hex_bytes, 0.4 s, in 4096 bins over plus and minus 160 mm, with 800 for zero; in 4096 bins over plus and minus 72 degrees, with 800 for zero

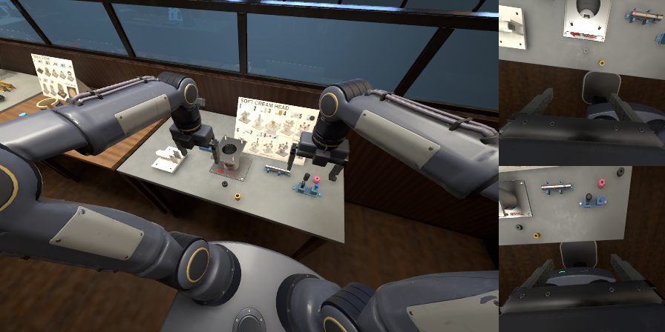R 179 397 289, 0 100 0, 96 0 -28, 110. L -164 416 365, 0 100 0, 96 0 -28, 110. Base. Camera 743, 0 79 61, 100 0 0

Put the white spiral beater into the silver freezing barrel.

8017F68038038008000008007F48078038008000009BDBA07EB
